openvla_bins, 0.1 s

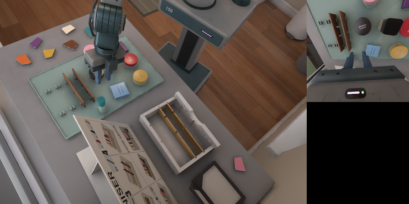R -167 -80 719, -25 58 78, 76 -38 53, 26. Camera 721, 14 -45 -88

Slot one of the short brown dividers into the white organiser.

113 125 126 137 133 126 59
